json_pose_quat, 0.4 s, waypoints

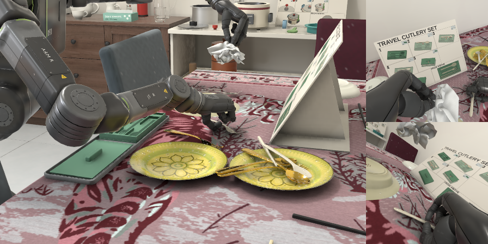R 552 -31 757, 32 32 -89, 80 41 43, 0, tips 17 36 105, 19 55 108, 7 45 65, -11 42 57, -22 42 52. L 579 154 954, -13 -41 -90, -95 30 0, 0, tips 17 -41 125, 26 -51 126, 8 -48 126, -10 -43 56, -22 -42 51. Base. Camera 479 -1302 1197, -3 95 -32, 100 3 -1
{"right": {"position": [0.552, -0.031, 0.757], "rotation": [0.057, 0.496, 0.836, 0.226], "gripper": 0.000, "thumb": [0.017, 0.036, 0.105], "index": [0.019, 0.055, 0.108], "middle": [0.007, 0.045, 0.065], "ring": [-0.011, 0.042, 0.057], "little": [-0.022, 0.042, 0.052]}, "left": {"position": [0.579, 0.154, 0.954], "rotation": [0.177, 0.577, -0.787, 0.129], "gripper": 0.000, "thumb": [0.017, -0.041, 0.125], "index": [0.026, -0.051, 0.126], "middle": [0.008, -0.048, 0.126], "ring": [-0.010, -0.043, 0.056], "little": [-0.022, -0.042, 0.051]}, "base": [0.000, 0.000, 0.000]}

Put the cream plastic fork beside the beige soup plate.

{"right": {"position": [0.552, -0.032, 0.755], "rotation": [0.058, 0.494, 0.838, 0.224], "gripper": 0.013, "thumb": [0.017, 0.025, 0.107], "index": [0.018, 0.064, 0.108], "middle": [0.007, 0.044, 0.070], "ring": [-0.011, 0.041, 0.061], "little": [-0.021, 0.041, 0.055]}, "left": {"position": [0.579, 0.153, 0.954], "thumb": [0.017, -0.061, 0.118], "index": [0.021, -0.040, 0.122], "middle": [0.005, -0.039, 0.121], "ring": [-0.010, -0.043, 0.057], "little": [-0.022, -0.042, 0.052]}}
